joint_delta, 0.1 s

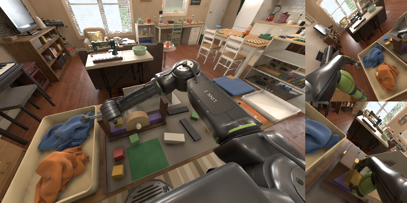R joints 96 8 -110 101 54 -74 103, 474 51 900, -1 0 -100, 100 1 -1, 40, tips 15 18 124, 24 73 125, 7 72 125, -10 43 56, -22 42 51. L joints -12 85 69 120 98 -109 27, 296 416 1195, 0 0 -100, -100 0 0, 96, tips 15 12 123, 23 -106 124, 6 -106 125, -10 -40 66, -21 -39 60. Torso joints 406. Base. Head -20 45. Camera 99 -24 1384, 66 -24 -71, -34 -94 0

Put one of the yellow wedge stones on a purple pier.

R489494493496486496513486t501518497i499491498m500491498r500500500l500500500 L500500500499500500499500t500500500i499500500m500500500r500500500l500500500 B500500500
